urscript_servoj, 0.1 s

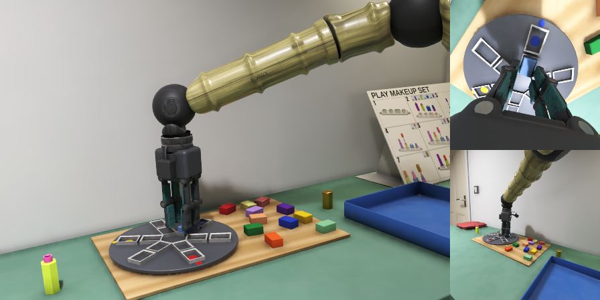R joints 109 10 57 70 120 70 119, 887 48 58, -1 1 -100, -94 -35 1, 29. Torso joints 499. Camera 142 492 371, 78 -59 -20, -61 -79 -5
servoj([1.9001, 0.1718, 0.9869, 1.2227, 2.0944, 1.2255, 2.0748])
rq_move(188)
set_torso([0.499])

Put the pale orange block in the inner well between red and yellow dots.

servoj([1.9243, 0.2105, 1.0036, 1.2546, 2.0879, 1.2506, 1.9679])
rq_move(152)
